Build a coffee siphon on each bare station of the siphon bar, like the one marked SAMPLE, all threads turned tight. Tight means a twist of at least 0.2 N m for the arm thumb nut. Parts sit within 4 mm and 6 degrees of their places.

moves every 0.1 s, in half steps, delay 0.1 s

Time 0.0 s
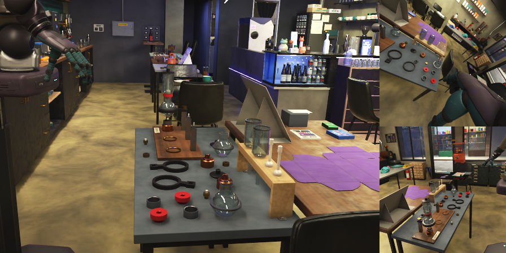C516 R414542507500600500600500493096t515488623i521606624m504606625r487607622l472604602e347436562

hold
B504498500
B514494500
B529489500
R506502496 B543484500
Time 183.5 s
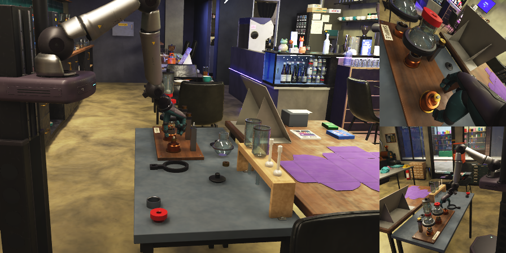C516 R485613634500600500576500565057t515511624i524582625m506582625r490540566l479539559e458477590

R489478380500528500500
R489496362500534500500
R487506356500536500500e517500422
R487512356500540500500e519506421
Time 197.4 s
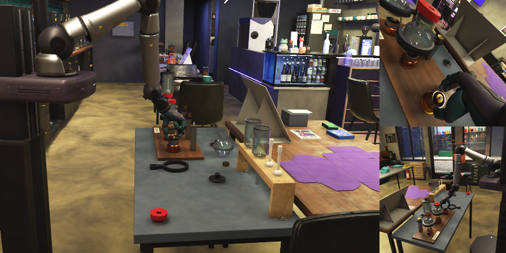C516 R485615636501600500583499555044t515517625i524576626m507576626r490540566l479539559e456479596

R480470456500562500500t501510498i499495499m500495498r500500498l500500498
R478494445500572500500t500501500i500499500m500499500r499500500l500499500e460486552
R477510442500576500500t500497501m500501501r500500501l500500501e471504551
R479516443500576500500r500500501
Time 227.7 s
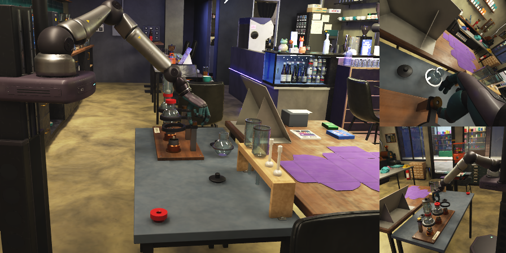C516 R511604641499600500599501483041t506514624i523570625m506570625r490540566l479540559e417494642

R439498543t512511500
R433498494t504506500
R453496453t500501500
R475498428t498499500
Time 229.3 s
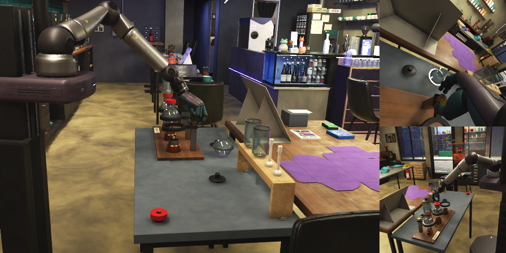C516 R507603640500600500599500483031t516524624i523570625m506570625r490540566l479540559e414492642

R496498498
hold
hold
R514498469
R527498448
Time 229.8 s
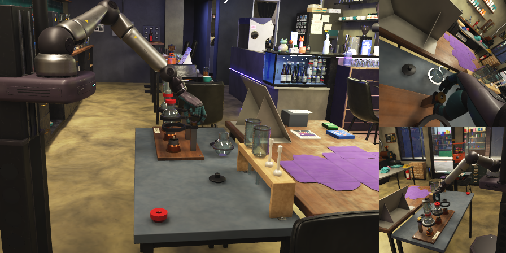C516 R507603640500600500599500483032t515524624i523570625m506570625r490540566l479540559e414492642

R528498471
R519498517
R513498560
R508498576
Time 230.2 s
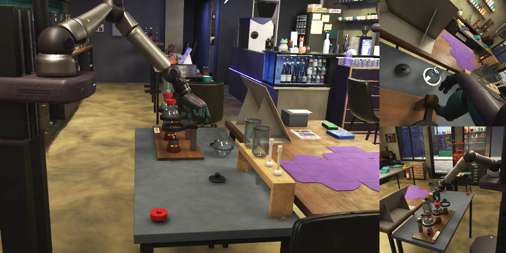C516 R511604636500600500599500483034t509521624i523570625m506570625r490540566l479540559e418492641

R476496570t510504500
R441496544t513511500
R433498494t504505499
R453496453t500501500
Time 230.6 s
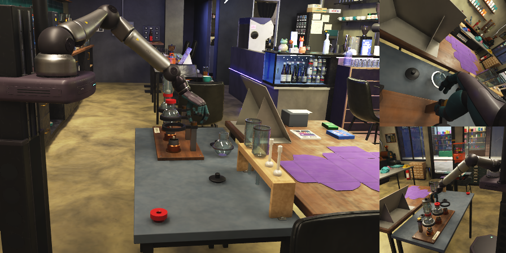C516 R506604647500600500599500484032t517524624i523570625m506570625r490540566l479540559e409495645

R473498427t498499500
R483502414m498494499
R516502428m498487498
R551502453i498491499m499490498
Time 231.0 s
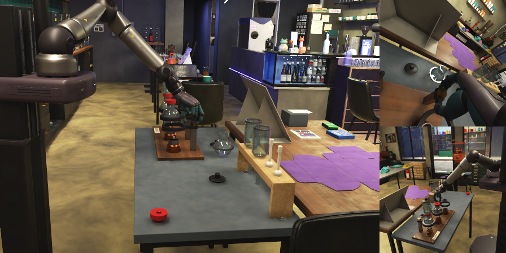C516 R503603637501600501599499484038t516524624i526580626m506573626r490540566l479540559e414487640

R561500501i498490499m500498500
R543500541i500498500m500502500
R522500569
R510496577e460560537
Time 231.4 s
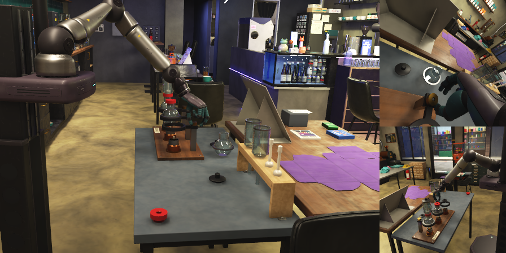C516 R511604636499600500599500483033t509521624i523569625m506569625r490540566l479540559e418492641

R476496570t510504501i500501500e441542535
R441496544t512511500e427512527
R433498494t504505500
R453496453t500501500
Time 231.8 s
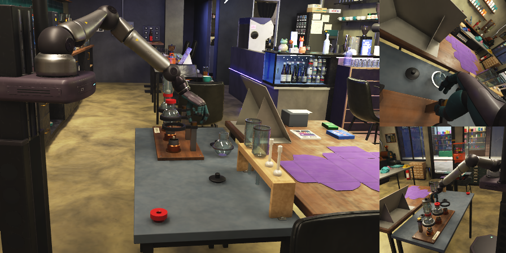C516 R506604647500600500599500484031t517524624i524570625m506570625r490540566l479540559e408495645

R473498427t498499500
R482502418
R500502450m497488498
R525502487i498498500m498484497l500499500
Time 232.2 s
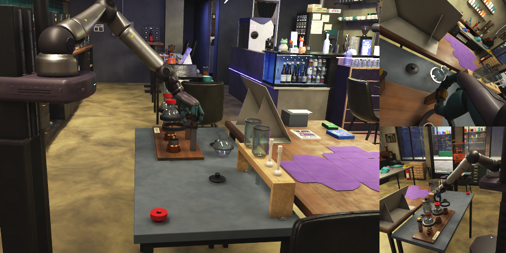C516 R503603640501600502599499485039t515523624i528574626m507582627r490540566l479540559e413487641

R530502500i494495499m499483496
Ri496493499m499488497
Ri498497499m501500500
R501500503i500500501m501503501
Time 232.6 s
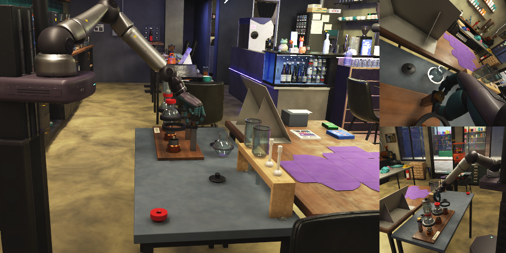C516 R507603639500600500599500483029t515523624i523569625m505565624r490540566l479539559e414492642

Ri501501500m501504501
Rm500503501
hold
hold
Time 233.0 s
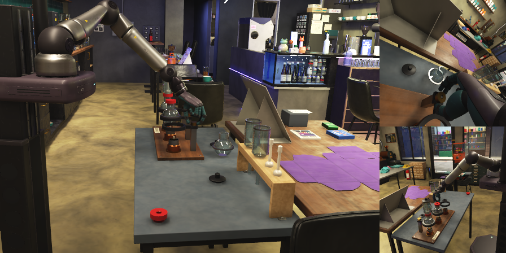C516 R507604640500600500599500483031t515523624i524570625m506570625r490540566l479539559e414492642

R498500495500472500500i500501500m500501500
R498502495499442502500
R499498493499418502500
R500498496502408501500t499499500e676408309
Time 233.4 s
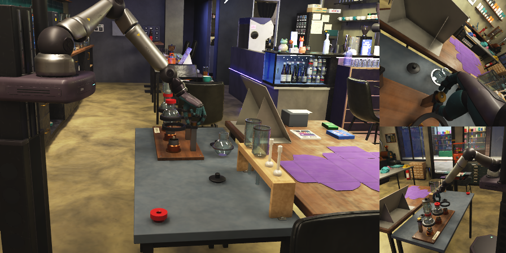C516 R507604639499600499600501507032t517524624i524571625m506570625r490540566l479539559e428481630

R498496499503404499500
R498494504503408497500
R499494502503434497500t497498500
hold
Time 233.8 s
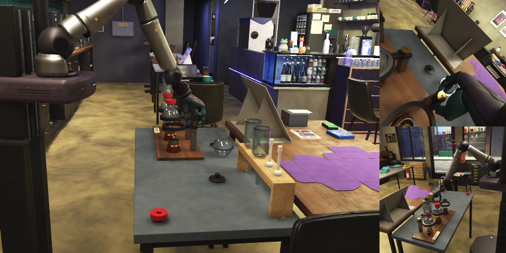C516 R507604639500600499584501554033t515523624i524571625m506570625r490540566l479539559e451474600

Rt499499500
Rt501507500i500494500m500493500
Rt501512500i500489500m500488500
Rt501512500i500489500
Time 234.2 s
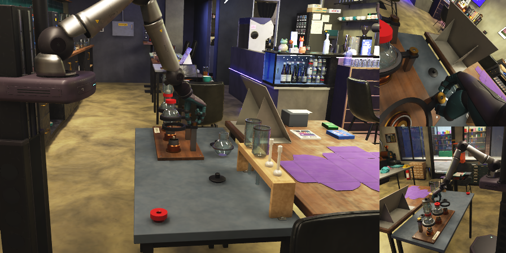C516 R507604640500600500581500559022t515528624i524565625m506565626r490540566l479539559e453474596

R499498497t500504499i499499500m500498499r500500499
Rt501517494i498496498m499493496r500500498l500501498
Rt503529487i498490495m499487492r500500497l501500497
R499498497500504500500t502523491i499491496m499489494r500500497l501501497
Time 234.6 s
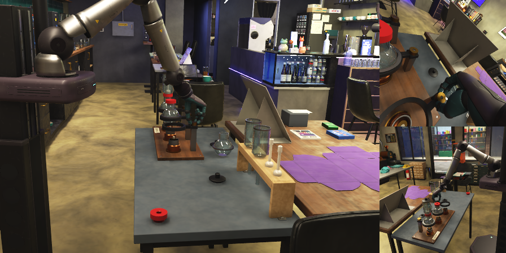C516 R507604640500600500581500559018t515531624i523563625m506564625r490540564l479539558e453474596

R499498497500516500500m500488495r500500497l501501497
R499496497500532500500t502525490i498490496m500487494r500500497
R498496499500544500500t502528488i498488496m499485493r500500497l500500498
R499496497500548500500t503529488m499484493r500500497l500500498
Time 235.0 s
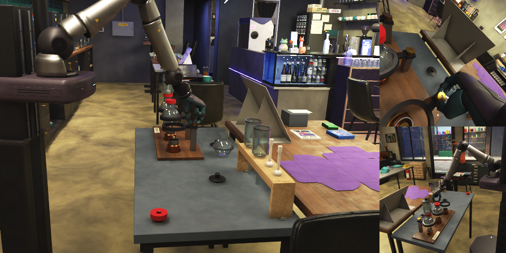C516 R506604640499600500588501547017t514531623i524562624m506565625r490540560l479540554e448473604

R499496497500550500500m499483492l500500498
R500496496500550500500t507529487r500501498l500501498
R500498496498550499500
R501498494498550499500
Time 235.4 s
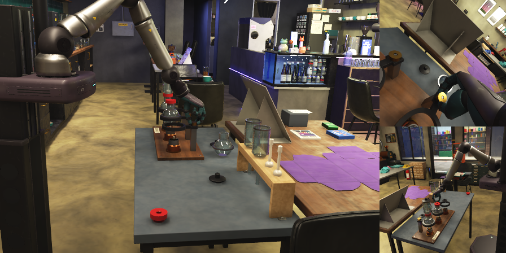C516 R506604640499600501598501521016t509532623i524560624m507566625r490540558l479541552e436476621

R501496494498550499500t512529488m498481492r500501499l500501499
R501496494498550499500
R501496494498550499500
R500496496499550497500t514529487r499501499
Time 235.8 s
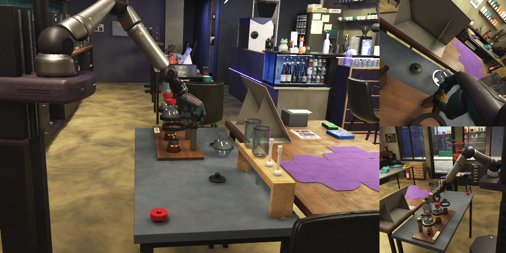C516 R507604640499600500600501494015t508532623i525560624m506565625r490541557l478542551e420486637

R500496496499550497500
R501496494500552500500t516529487m499481491r499501499
R501496494500552500500
R499496493500548500500t519529488r500501499
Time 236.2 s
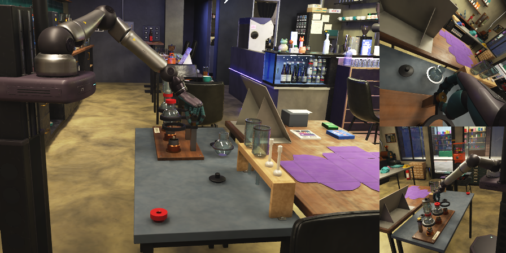C516 R507604641500600501594501467015t507532622i525559624m505566625r490542556l478542551e408500647

R499496493498534499500
Rt520530487
hold
Rt521530486
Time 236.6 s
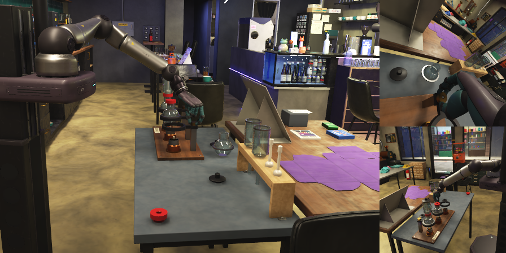C516 R507604641501600501589500455014t514533623i524558623m505566625r490543556l478542551e404507649

Rt513531486i497488496m500476489
Rt498515494m501479490
R489498495499502502500t497500501i499494498m502493497
Rt498493503i500499499m500506502
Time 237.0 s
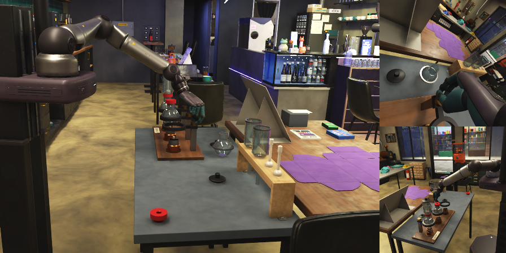C516 R508603640501600501589500453000t528551617i523558624m506559624r490543556l478542551e405507649

Rt498490503i500501500m499508502
Rt498489503i500503499m499509501
Rt494480505i500508500m500510500r500498502l500499502
Rt490475506i500510501m501505500r500499504l500499503
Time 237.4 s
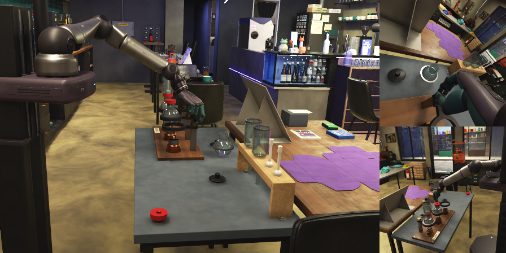C516 R507603640501600501588500453011t527540620i524563624m504570625r490542556l478542551e404507649

Rt488474505i500510502r500497505l501498506
Rt488483502i500505501r500499506l500499504
Rt495497501i500501500m501500500l500500503
Rt500504500m501500500r500501503l500500502
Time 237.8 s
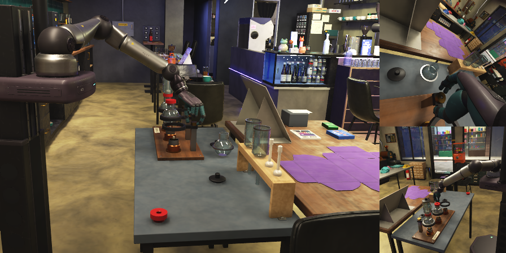C516 R507603640500600500588500453041t513516624i524572625m506572625r490540563l478540557e404507649

Rr500500502
Rt501503500r500500502
Rl501500501
Rr500500501
hold
Rl500499501
R496498498500492500500t500502500m500499500
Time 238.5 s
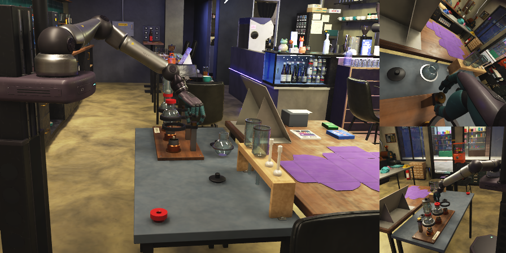C516 R507603640500600500588500453035t515522624i524572625m506572625r490540566l479540559e404507649

R497500497500458500500t500506499i500498500m500497499r500500499l500500499
R498502495500422500500t500501500i500501500m500499500r500500501l501500500
R497502492500402500500i500499500r500500501
R498498495500400500500l500500501
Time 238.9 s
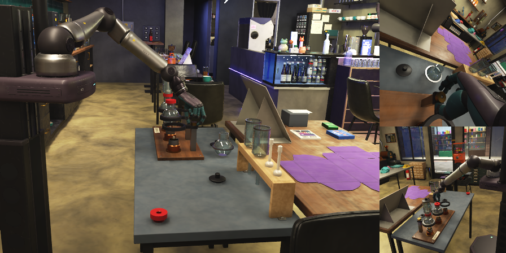C516 R507604639499600500599501485031t516525624i524571625m506570625r490540566l479539559e416491641

R497494501501420498500t499498500i500499500
R498494504503450497500t497497500
R499494506503476497500t498510500i500489500m500488500r500500499
R497496503
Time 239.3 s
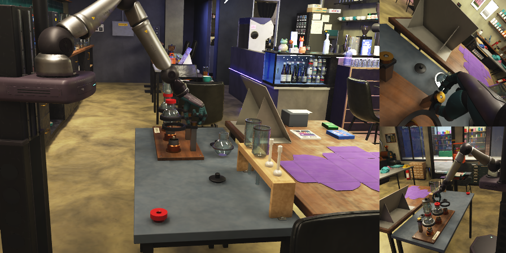C516 R507604640500600500598500520028t515525624i524568625m506568626r490540566l478539560e435476622

Rt500506500i500495500m500495500
Rt501508497i499499499m500497497r500500499l500500499
Rt503522492i498493497m499490494r500500497l501500497
Rt504532485i498486494m499484491
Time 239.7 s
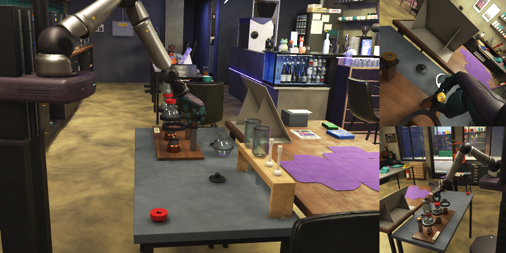C516 R507604640500600500598500521019t515530624i523563625m506565625r490540565l479539559e436476621

R499498497500510500500t504527488i498488495m499485493r500500497l501501497
R499498497500524500500t503520493i499492497m500488495r500500497
R499496497500538500500t503521492r500500497l500500498
R499496497500546500500t503525490i498490497m499486494r500500497l500500498
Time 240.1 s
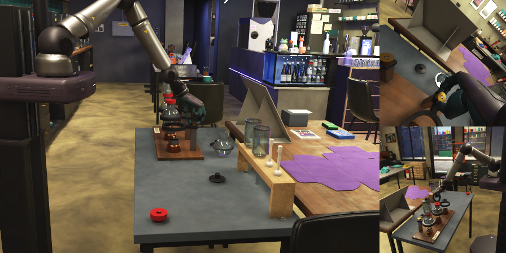C516 R507604640500600500599500511018t514531623i524562624m507565625r490540561l479540555e430479627

R499496497500548500500t505528488i498489496m499484493r500500497l500500498
R499496497498548499500t507529487i497488496m499483492l500501498e397592590
R499496497498550499500r500501498l500501498
R499496497498550499500l500501498
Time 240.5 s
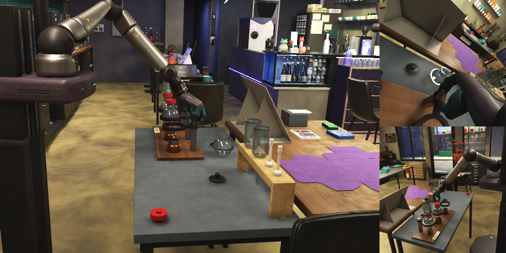C516 R507604640499600500599501484016t509532623i524561624m507565625r490540558l478541553e414492642

R500496496500550500500t511529488m499482492
R498496495500550500500t514529488r499501499l500501499
R499496493500542500500
R497496492498528499500t518529487i498491496m498481491r500501499
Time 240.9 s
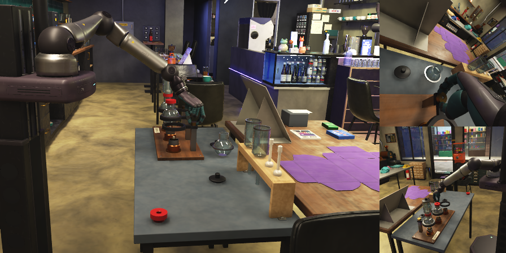C516 R507604641500600501591501459015t505533622i524559624m507566625r490541557l478542551e405505648

hold
Rt520529488m498480491r500502499
hold
Rt521529487
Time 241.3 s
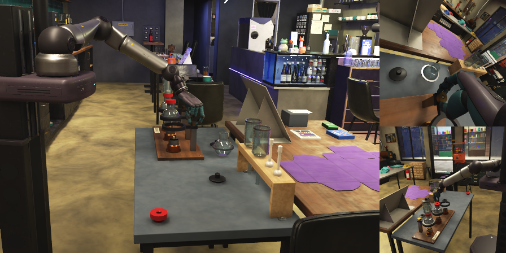C516 R507604641500600500589500454015t506533622i525559624m506566625r490543556l478542551e404508649

Rt514522492i498493497m499484493
Rt506508498i499498499m500494498
Rt500499500i500501500m500501500
Rt500497500i500503500m500503500
Rt501495500i500505500m500505500
Rt505490501i499509501m500506500r500500503l501498503
Rt507492502i499511501m500502500r500498506l500499503
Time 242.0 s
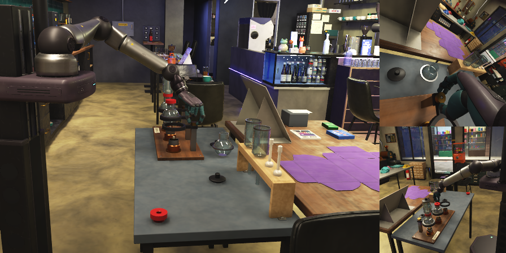C516 R507603640500600500588500453024t506528622i526564624m507571625r490543556l478542551e404508649

Rt507495502i498506501r500496505l500498505
Rr500498505l500499503
Rt503500500r500501503
Rr500501503l501500502
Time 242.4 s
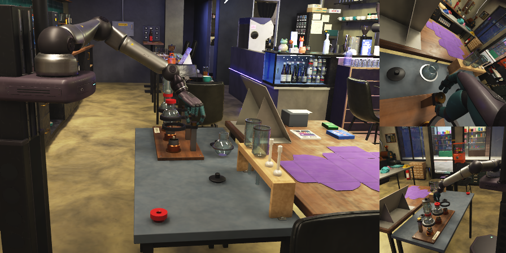C516 R507604640500600500588500453036t513521624i524572625m506572625r490540563l478540556e404508649

Rr500500502
hold
Rr500499501l500500502
hold
R498490499t500490500i500510500m500510500r500500501
R498478499
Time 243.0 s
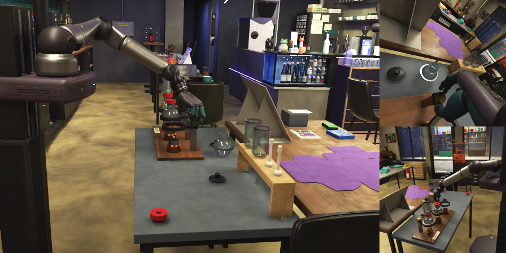C516 R507604640500600500588500453036t515521624i524572625m507572625r490540566l478540559e404508649

R508464497500494500500
R526456496500486500500
R553462493500470500500
R582478492502454501500
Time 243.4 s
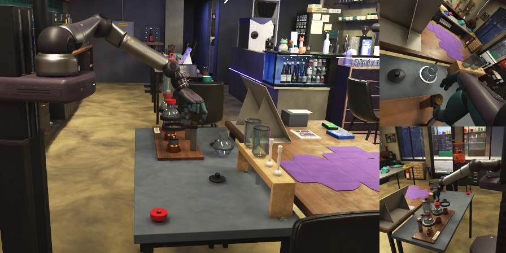C516 R509598640500600500590500457055t515512624i524582625m507582625r490540566l478540559e407502647

R605494489500442500500
R617504488500436500500
R614516489501438498500
R605530489503442499500
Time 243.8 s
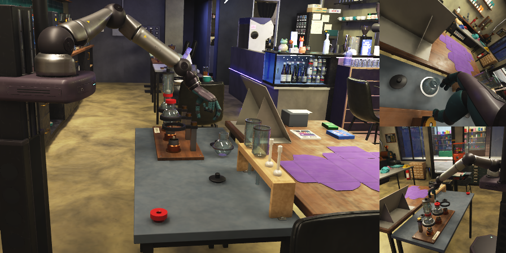C516 R526598638499600499599501488055t515512624i524582625m507582625r490540566l478540559e431492634

R584542493503456497500
R554546495503472497500
R527542499
R507530499
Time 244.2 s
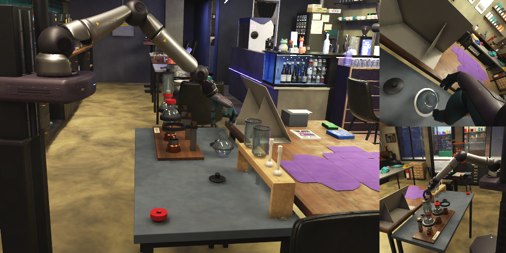C516 R540605637500600500599500512055t515512624i524582625m507582625r490540566l478540559e448494621

hold
R499504497500500500500
hold
hold
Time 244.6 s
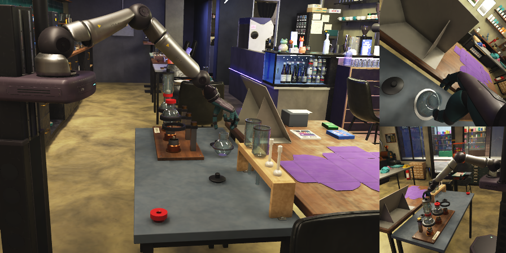C516 R540607637500600500599500513055t515512624i524582625m507582625r490540566l478540559e449496621

hold
hold
R496514498
R496530498
R496544498
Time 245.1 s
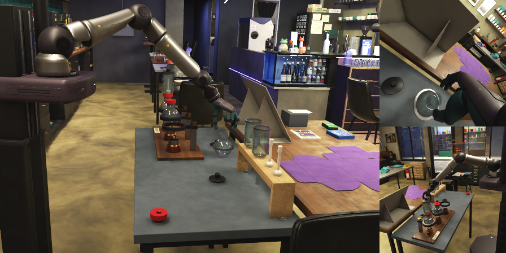C516 R540609637500600500599500513055t515512624i524582625m507582625r490540566l478540559e449497621

R498548499
R497542497
R499530497
R497516497
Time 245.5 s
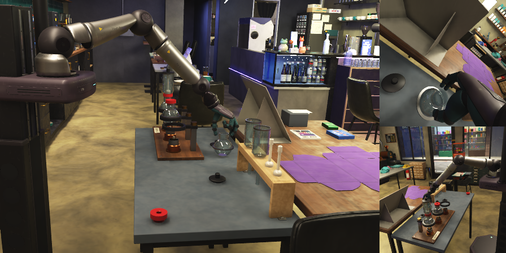C516 R540616638500600500599500513055t515512624i524582625m507582625r490540566l478540559e451503621

hold
hold
Rt500502500m500499500
Rt501507500i500497500m500497499r500500499l500500499
Rt500503500m500497500r499500500l500499500
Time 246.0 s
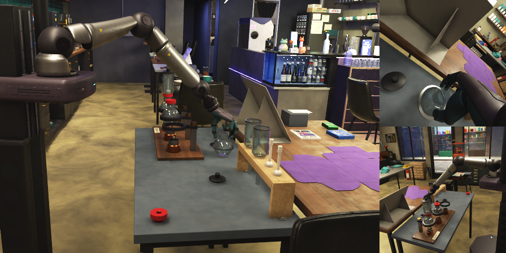C516 R540618637500600500599500513054t515513624i524582625m507581625r490540566l478540559e451503621

Rt501507500i500496500m500497500r500500499
Rt500504500i500496500m500496500r500500501
Ri500495500m500495500
Rt500503500i500495500m500495500
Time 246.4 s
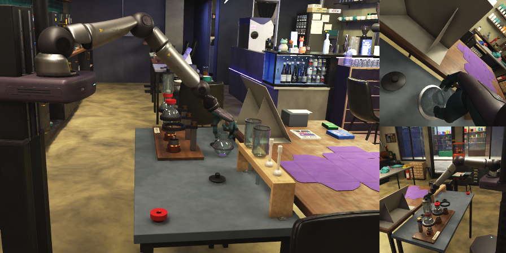C516 R540618637500600500599500513042t515519624i524576625m506577625r490540566l478539560e451503621

Rt500501500i500499500m500499500
Rt500509499i500497500m500497499r500500498l501501499
Rt501518497i499493499m500493498r500500497l501501497
Rt502521495i499490498m499490497r500500497
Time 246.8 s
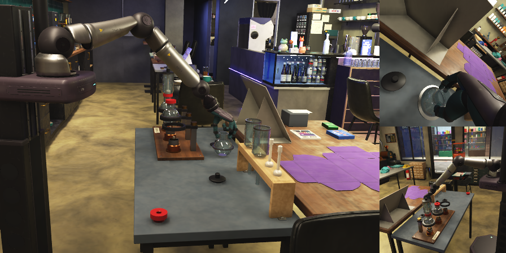C516 R540618637500600500599500513037t515522624i524574625m506574625r490540565l479539559e451503621

Rt501518495i499491498r500500497l501500497
Rt501517496i499489498m500488497r500500497
Rt501514497i499491499m500490498r500500497l500500498
Rt501513497m500491498r500500497l500500498
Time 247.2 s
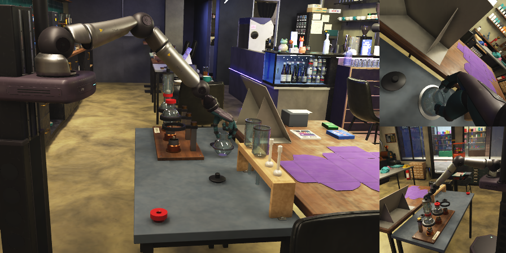C516 R540618637500600500599500513035t515523624i524573625m506574625r490540562l479540555e451503621

Rt500512498i499494499m500493499l500500498
Rt500509498i499496499m500495499r500501497l500501498
R499490497t500506499i500497499m500496499l500501498
R499478497t500505499i500498499m500497499l500501499
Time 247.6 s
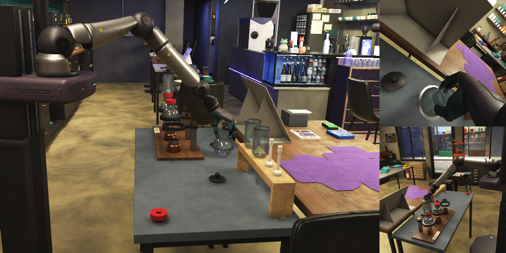C516 R540618637500600500599500513036t515522624i524572625m506573625r490541558l479540553e451503621

R495456496501498498500t500505499r500501500
R488432493501494498500t500506499l500500501
R475412482500488500500t500509499i499496500m500495499
R453400468500482500500t501511498m500494498r499501499l500501500
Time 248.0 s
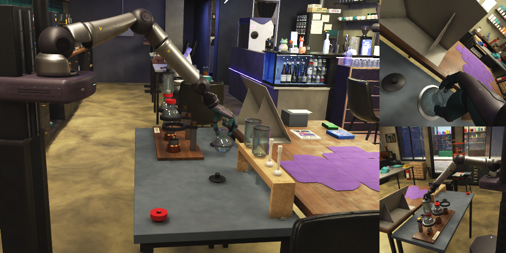C516 R539611637500600500599500515037t515521624i524573625m506574625r490542558l478541553e450494618

R434396456499476502500t501512498i499495499l500501499
R420396448500472500500t500510498r500501498
R413398449500470500500t500508498i500496499m500496499
R405402452502470501500t500508499i500497500
